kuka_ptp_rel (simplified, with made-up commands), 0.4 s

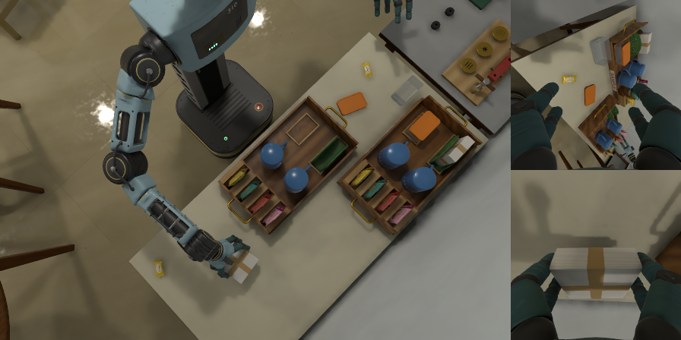R joints 41 57 -39 73 67 -66 -95, 590 -445 850, 40 7 -91, -16 99 0, 95, tips 18 -56 132, 19 56 132, -19 55 133, -19 -55 132. L joints -33 47 57 118 -91 80 -29, 398 460 994, 63 -32 -71, 67 -25 70, 94, tips 19 55 131, 19 -55 131, -19 -55 131, -19 55 131. Torso joints 683. Base. Camera 568 -304 2021, -11 10 -99, 70 71 -1

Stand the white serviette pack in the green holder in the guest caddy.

R: PTP_REL {A1 0.38, A2 2.31, A3 2.94, A4 12.42, A5 -2.88, A6 -4.52, A7 23.98}
R: GRIP(80.8)
